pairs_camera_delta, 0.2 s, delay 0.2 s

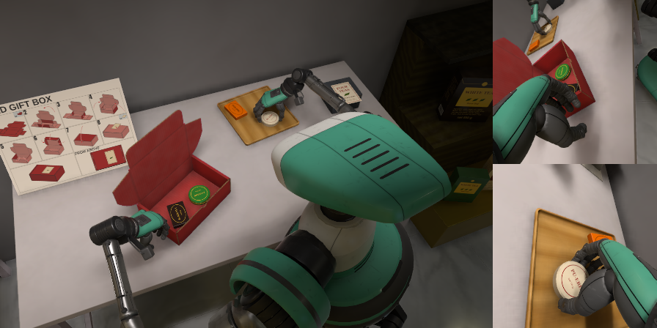R 90 -175 1609, -1 62 78, -100 1 -2, 62, tips 15 8 125, 21 85 126, 4 85 125, -12 79 122, -27 81 109. L -250 214 1167, -2 62 79, -57 64 -51, 28, tips 15 -25 124, 21 -68 125, 4 -69 126, -13 -69 122, -27 -70 109. Base. Camera 1174, 1 -62 -78

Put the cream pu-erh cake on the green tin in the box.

R: position x=-18 y=-17 z=-61 rotation rx=+0.0 ry=+0.0 rz=+0.0 grip=-15 thumb thumb_x=+0 thumb_y=+11 thumb_z=+0 index index_x=+0 index_y=-7 index_z=+0 middle middle_x=+0 middle_y=-3 middle_z=+0 ring ring_x=+0 ring_y=+0 ring_z=+0 little little_x=+0 little_y=+0 little_z=+0 | L: position x=+0 y=+0 z=+0 grip=+1 thumb thumb_x=+0 thumb_y=+0 thumb_z=+0 index index_x=+0 index_y=+0 index_z=+0 middle middle_x=+0 middle_y=+0 middle_z=+0 ring ring_x=+0 ring_y=+0 ring_z=+0 little little_x=+0 little_y=+0 little_z=+0 | base forward=+0 left=+0 turn_left=+0.0
